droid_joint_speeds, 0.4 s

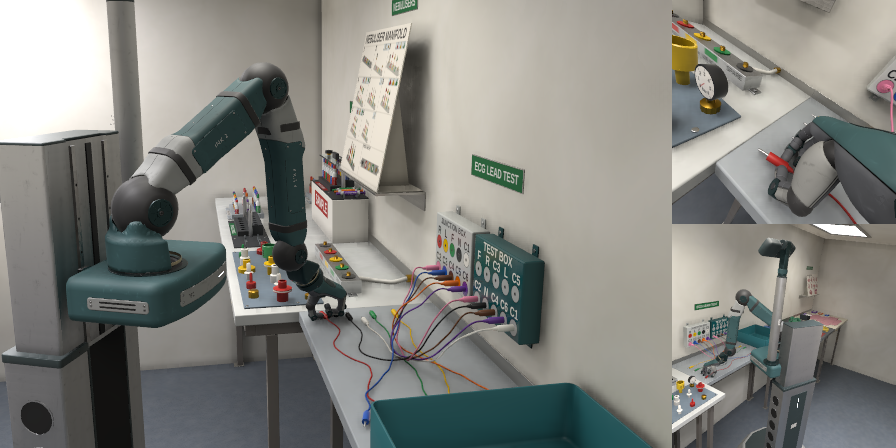R joints -57 47 129 -36 25, 291 407 -5, -16 22 -96, 80 60 0, 1, tips 18 34 105, 19 56 107, 6 43 71. Torso joints 673. Base. Camera 652 -1091 575, -21 95 -22, 98 22 0

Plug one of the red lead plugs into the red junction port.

[0.02, -0.42, 0.14, 0.34, 0.23, 1.00, -0.001, -0.005, 0.003, -0.002, 0.004, 0.006, 0.000, 0.000, -0.009, 0.000, 0.000, 0.000, 0.000]
